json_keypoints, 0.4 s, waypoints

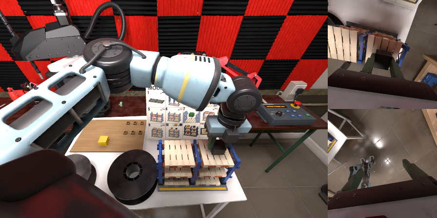R 338 -409 313, 0 -1 -100, 0 -100 1, 110. L 490 -7 220, 0 0 -100, 46 -89 0, 39. Base. Head 27 40. Camera 177 38 600, 68 35 -64, 45 -89 0
{"right": {"points": [337.8, -408.3, 432.8, 337.9, -344.0, 312.4, 338.0, -474.0, 313.2]}, "left": {"points": [489.8, -7.2, 339.6, 503.2, -33.1, 219.6, 476.4, 19.1, 219.7]}, "base": [0.0, 0.0, 0.000], "head": [0.470, 0.699]}

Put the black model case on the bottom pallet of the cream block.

{"right": {"points": [338.1, -408.2, 433.3, 338.1, -343.2, 313.3, 338.0, -473.2, 313.4]}, "left": {"points": [490.2, -7.5, 335.6, 501.0, -28.8, 215.5, 478.7, 14.8, 215.8]}, "base": [0.0, 0.1, 0.001]}
